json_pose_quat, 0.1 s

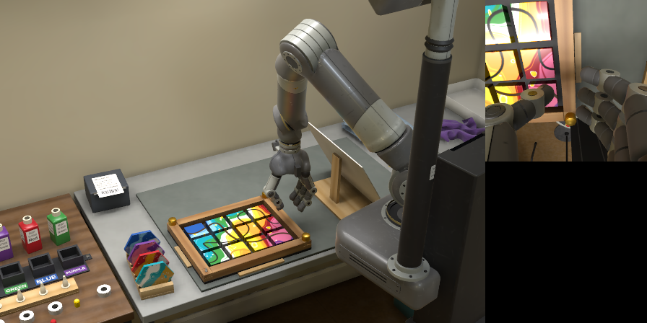R 505 -11 115, -1 0 -100, -32 -95 0, 31, tips 0 -28 176, 30 26 178, 0 26 178, -30 26 178. Base. Camera -825 1214 1363, 67 -53 -52, -63 -78 -1
{"arm": {"position": [0.505, -0.011, 0.115], "rotation": [0.000, -0.987, 0.163, 0.004], "gripper": 0.031, "thumb": [0.000, -0.028, 0.176], "index": [0.030, 0.026, 0.178], "middle": [0.000, 0.026, 0.178], "ring": [-0.030, 0.026, 0.178]}, "base": [0.000, 0.000, 0.000]}

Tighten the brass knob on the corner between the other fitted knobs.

{"arm": {"position": [0.530, -0.019, 0.116], "rotation": [0.003, -1.000, -0.020, 0.002], "index": [0.030, 0.027, 0.178]}, "base": [0.000, 0.000, -0.001]}
